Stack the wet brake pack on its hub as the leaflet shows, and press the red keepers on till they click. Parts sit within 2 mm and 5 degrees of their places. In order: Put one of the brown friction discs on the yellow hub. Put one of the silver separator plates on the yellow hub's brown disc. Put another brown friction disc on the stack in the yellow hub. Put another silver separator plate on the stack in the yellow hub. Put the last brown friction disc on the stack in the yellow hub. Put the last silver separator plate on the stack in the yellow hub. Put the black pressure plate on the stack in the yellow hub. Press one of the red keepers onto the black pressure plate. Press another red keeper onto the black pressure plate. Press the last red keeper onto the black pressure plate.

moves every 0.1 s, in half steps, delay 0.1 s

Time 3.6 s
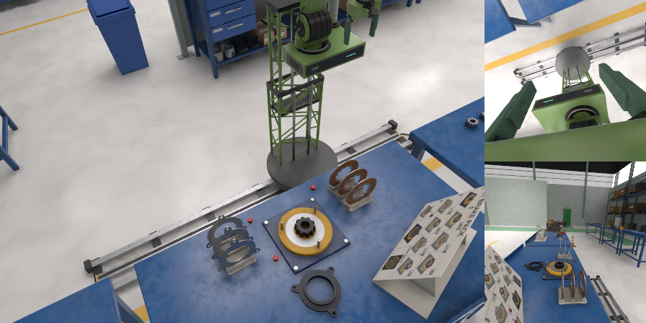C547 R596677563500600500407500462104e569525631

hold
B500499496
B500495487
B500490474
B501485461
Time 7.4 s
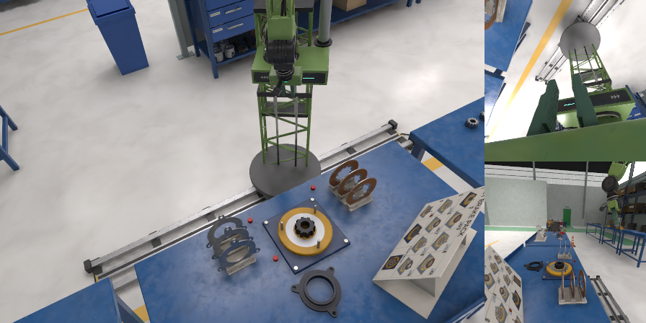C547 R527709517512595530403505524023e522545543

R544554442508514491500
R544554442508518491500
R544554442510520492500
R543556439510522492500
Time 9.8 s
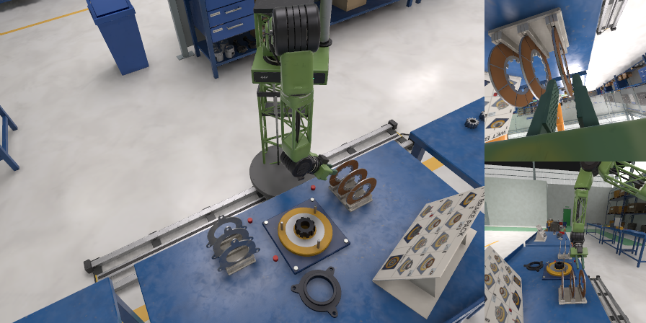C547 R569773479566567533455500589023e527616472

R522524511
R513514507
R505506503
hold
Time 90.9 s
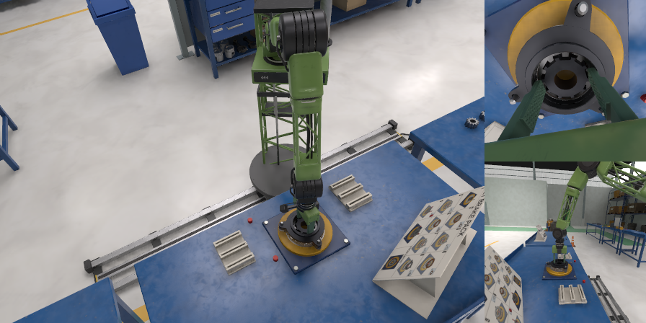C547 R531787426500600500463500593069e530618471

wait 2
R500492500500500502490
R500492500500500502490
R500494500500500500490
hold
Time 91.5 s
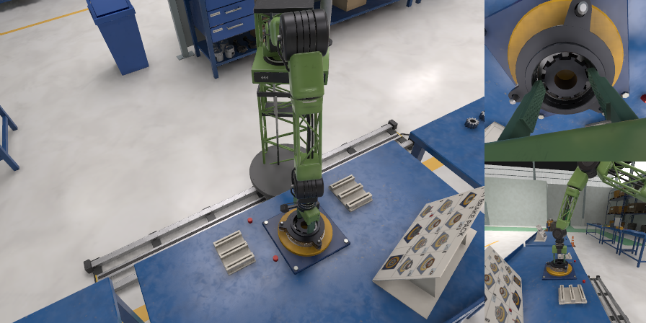C547 R531787426500600500463500593069e530618471

R500492502
R500494500500500500490
hold
hold
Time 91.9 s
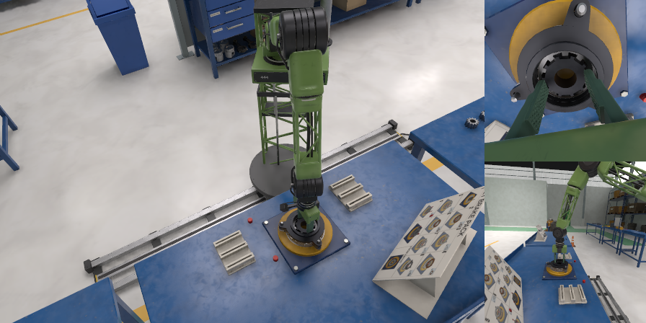C547 R531786426500600500463500593057e530617471

R500492502
R500478502
R500468500
R502466500500500500503
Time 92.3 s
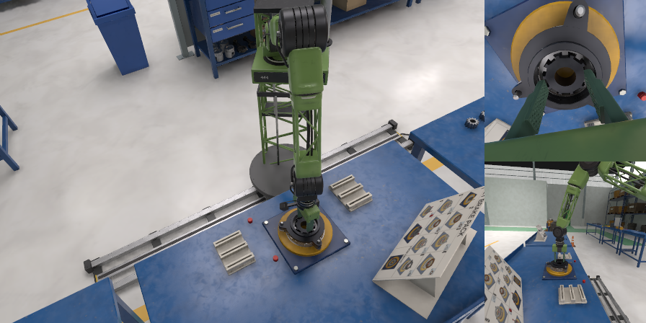C547 R531783426500600500463500593057e530614473

R502476500
R500490500500500500496
hold
hold
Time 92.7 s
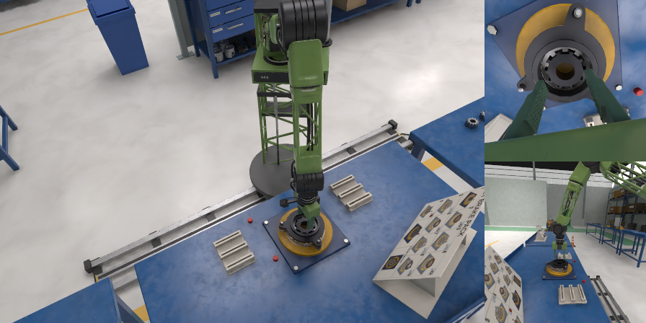C547 R531779426500600500463500593056e530611474

hold
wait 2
R502484509500500500478
R506468522
R513458545
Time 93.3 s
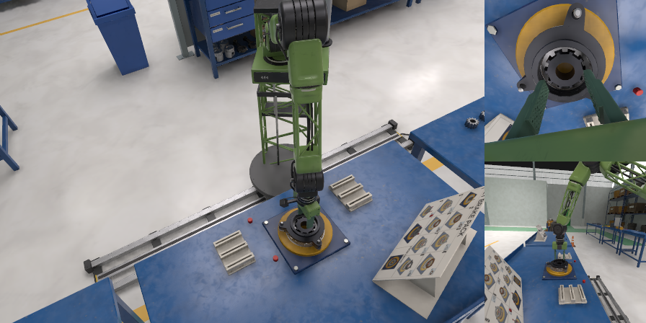C547 R531777427500600500463500593051e530608476

R519462567
R524474586
R526490595
R526508597
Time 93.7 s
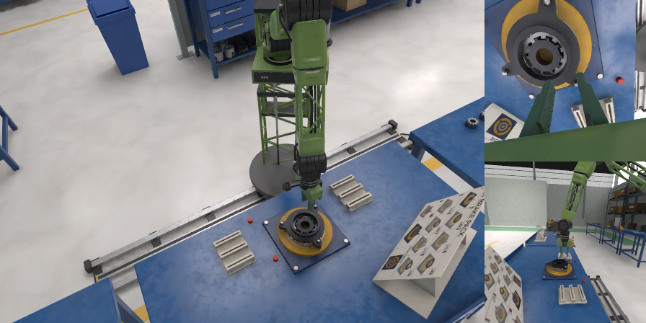C547 R536771442500600499463501593034e534598483

R526524595
R525538591
R526548587
R525560580
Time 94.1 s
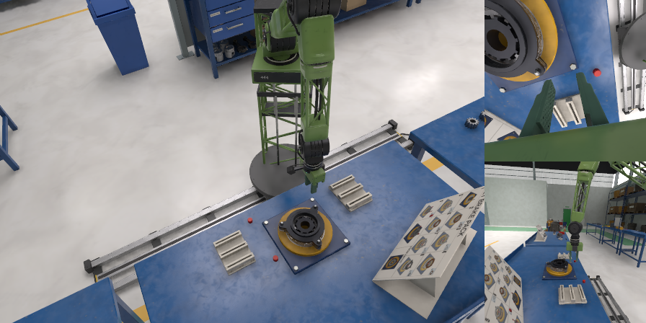C547 R541777462500600499463501593034e540601482

R520566573
R516570562
R514568552
R509556535
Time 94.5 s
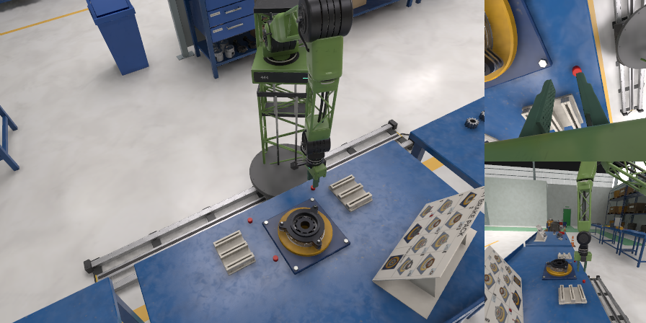C547 R546791477500600500463500593034e547614475

R504538519
R503520507
hold
R500500500
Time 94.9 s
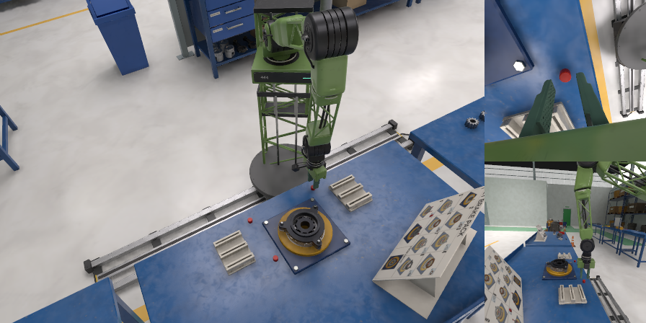C547 R547798481500600500463500593034e548620472

hold
hold
hold
R500514500
R502530498
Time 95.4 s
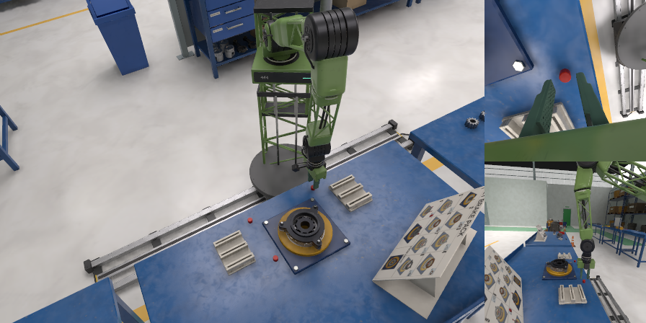C547 R547799481500600500463500593034e548621471

R502538498
R500534500
R500520502
hold
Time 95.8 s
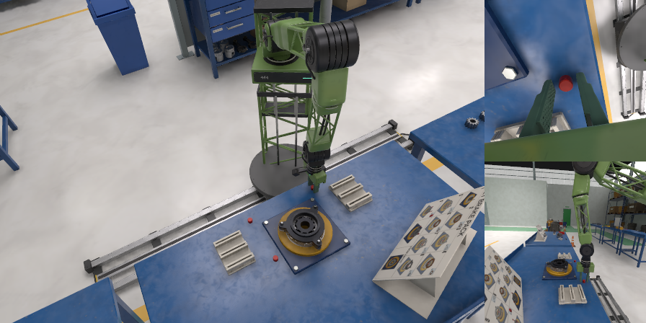C547 R547806481500600500463500593034e549628468

hold
R500498500500500500466
hold
hold
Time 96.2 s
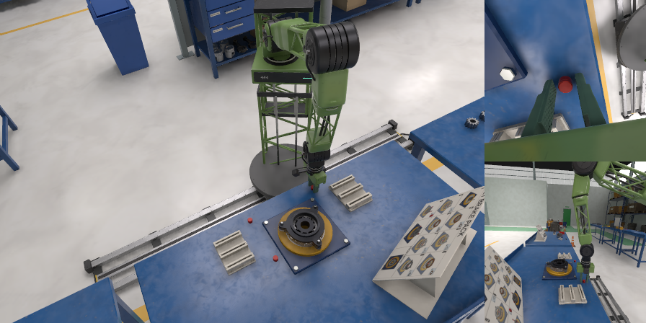C547 R547806481500600500463500593020e549627468

hold
hold
hold
hold
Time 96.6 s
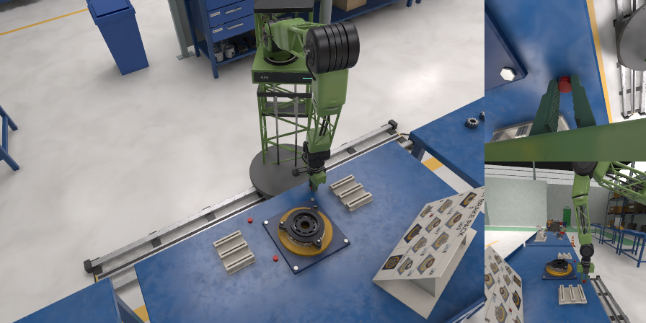C547 R547806481500600500463500593019e549627468

hold
R498482498
R498460491
R496436477
R496422460
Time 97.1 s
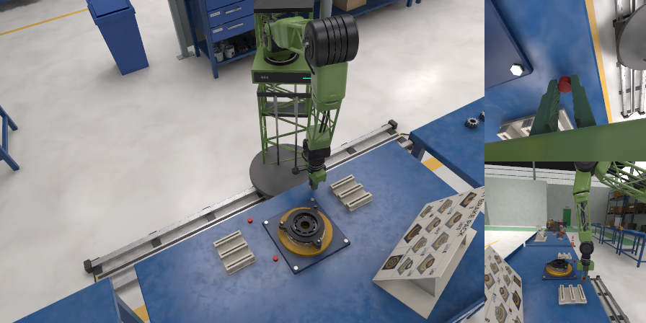C547 R547800479500600500463500593019e548623470

R495420442
R492426429
R491438415
R490452408
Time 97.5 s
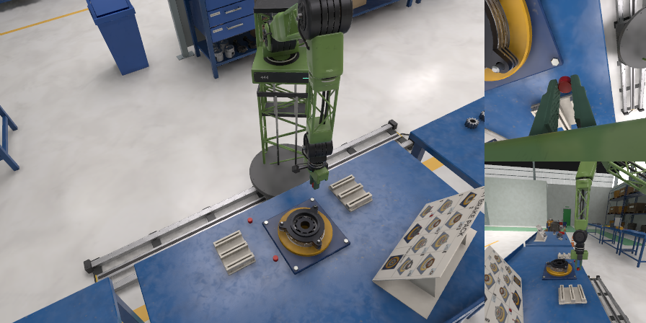C547 R545784466500600500463500593019e544607478

R492476407
R491498413
R492516435
R497524465
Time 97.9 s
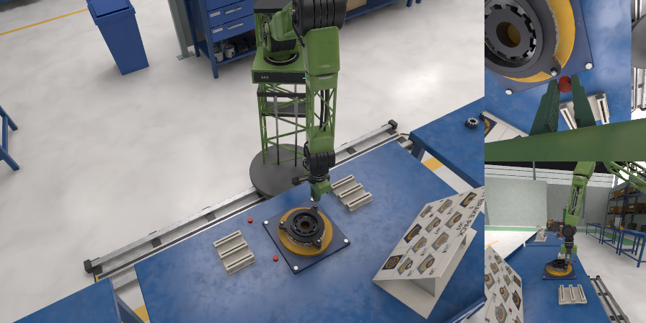C547 R543780446500600501463499593019e540606478

R501518486
hold
hold
hold
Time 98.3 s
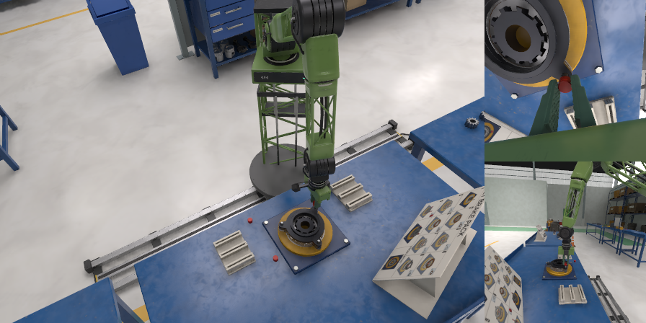C547 R543782444500600500463500593019e540608477

R500506500
R502512500
R502514500
R502514500
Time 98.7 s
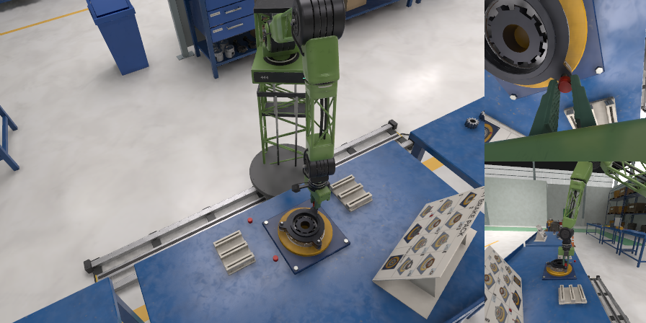C547 R543785444500600500463500593019e540610476

R500514500
R500514500
R500514500
R500512500
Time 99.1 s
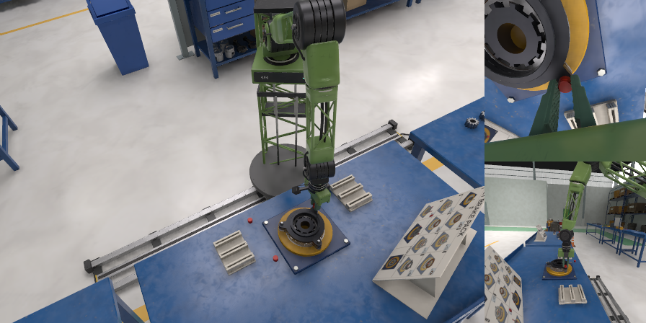C547 R543787444500600500463500593019e540612475

R500512502
R500516502
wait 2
R500512502
R500506502
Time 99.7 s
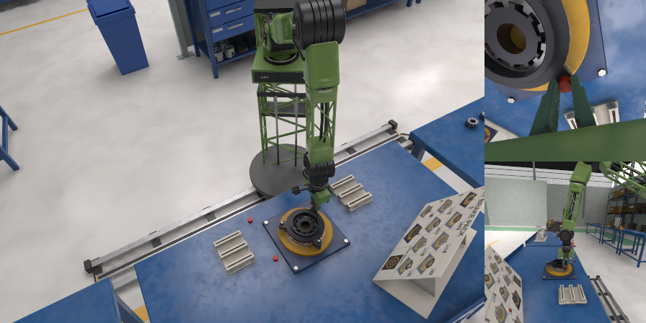C547 R543787444500600499463501593018e540612475

R500502502
R500500502
R500498502
R500498502500500500515
R500498502500500500511
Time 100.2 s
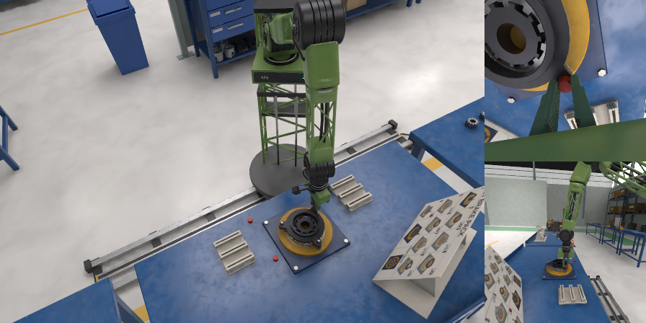C547 R543787444500600499463501593019e540612475

hold
hold
R500498500
R500488500
